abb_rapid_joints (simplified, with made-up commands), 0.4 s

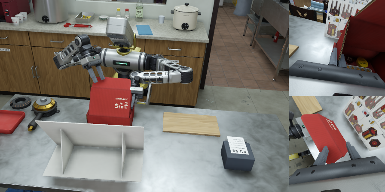R joints 103 18 -55 77 -89 96 -18, 506 -11 1042, 31 48 -82, 95 -22 22, 58. L joints 104 46 -101 132 -156 89 97, 506 159 900, 95 10 -31, 10 -99 0, 3. Torso joints 198. Base. Camera 1643 428 1706, -83 -14 -53, -19 98 3
T_ROB_R: MoveAbsJ [102.8,18.2,-55.3,76.6,-89.1,95.6,-18.0], v10, fine, tool0;
T_ROB_R: g_MoveTo 57.7;
T_ROB_L: MoveAbsJ [103.5,45.6,-101.3,132.3,-156.0,89.1,97.4], v10, fine, tool0;
T_ROB_L: g_MoveTo 2.6;
Set_torso [198.3];
Set_base [0.0,0.0,0.0];

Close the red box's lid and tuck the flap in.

T_ROB_R: MoveAbsJ [96.2,17.9,-55.0,75.5,-86.0,93.6,-34.2], v150, fine, tool0;
T_ROB_R: g_MoveTo 57.8;
T_ROB_L: MoveAbsJ [103.8,45.6,-100.8,132.0,-154.3,88.8,96.9], v10, fine, tool0;
T_ROB_L: g_MoveTo 3.2;
